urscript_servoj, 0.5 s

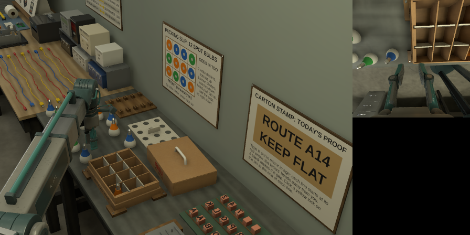R joints -11 96 85 80 0 -96 51, 658 120 953, 0 0 -100, -64 -77 0, 36. Torso joints 627. Base. Camera -489 -583 1868, 81 26 -52, 32 -95 2
servoj([-0.1951, 1.6736, 0.085, 0.080, 0.0002, -1.6772, 0.8932])
rq_move(161)
set_torso([0.627])
set_base([0.000, 0.000, 0.0000])

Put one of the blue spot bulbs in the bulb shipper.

servoj([-0.2700, 1.6606, 0.114, 0.109, 0.0050, -1.6601, 0.9677])
set_base([0.000, 0.000, -0.0004])
